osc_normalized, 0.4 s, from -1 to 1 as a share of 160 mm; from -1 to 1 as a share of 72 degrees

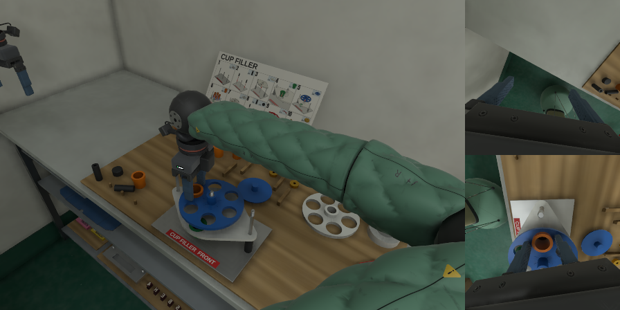R 631 -213 132, -1 0 -100, 100 -7 -1, 49. L 714 405 238, 0 0 -100, 0 -100 0, 110. Base. Camera 167 -450 647, 75 24 -62, 33 -94 4

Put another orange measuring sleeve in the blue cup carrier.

[0.044, 0.166, 0.105, 0.000, 0.001, -0.007, 0.11, -0.002, -0.003, 0.003, 0.000, 0.000, 0.000, -1.00, 0.000, 0.000, 0.000]
